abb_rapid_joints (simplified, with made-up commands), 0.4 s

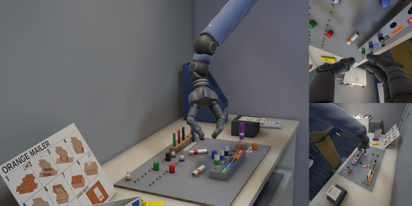R joints 111 50 -146 107 -26 31 -49, 657 -266 157, -17 56 -81, -96 -30 0, 29, tips 0 -27 176, 15 25 178, -15 25 178. Torso joints 886. Base. Camera 586 1161 603, 18 -96 -23, -98 -18 -3
MoveAbsJ [111.4,50.0,-146.2,107.1,-26.2,31.0,-49.4], v10, fine, tool0;
g_MoveTo 29.5;
Set_thumb [0.0,-26.6,176.2];
Set_index [15.2,25.4,177.9];
Set_middle [-15.2,25.3,177.8];
Set_torso [886.4];
Set_base [0.0,0.0,0.0];

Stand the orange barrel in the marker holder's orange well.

MoveAbsJ [114.2,42.9,-146.4,110.1,-31.5,21.0,-89.9], v80, fine, tool0;
g_MoveTo 29.6;
Set_thumb [0.0,-26.7,176.2];
Set_index [15.2,24.9,177.9];
Set_middle [-15.2,25.4,177.7];
Set_torso [885.0];
